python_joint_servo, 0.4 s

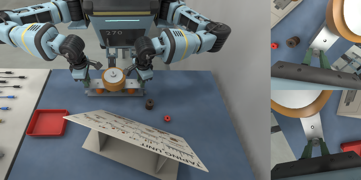R joints 132 47 -98 122 99 -87 167, 422 -190 103, 0 0 -100, 100 -6 0, 25. L joints 125 27 -90 110 96 -90 -167, 441 74 102, 0 0 -100, -94 -33 0, 25. Torso joints 390. Base. Camera 837 -9 652, -53 8 -84, 9 100 4
right.servo_j([2.298, 0.825, -1.712, 2.132, 1.721, -1.517, 2.921])
right.gripper.move(0.025)
left.servo_j([2.174, 0.470, -1.577, 1.922, 1.681, -1.579, -2.922])
left.gripper.move(0.025)
torso.move(0.390)
base.move(0.000, 0.000, 0.000)

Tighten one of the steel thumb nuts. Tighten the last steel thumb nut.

right.servo_j([2.297, 0.826, -1.712, 2.135, 1.722, -1.518, 2.918])
right.gripper.move(0.040)
left.servo_j([2.172, 0.470, -1.578, 1.922, 1.679, -1.578, -2.920])
left.gripper.move(0.040)
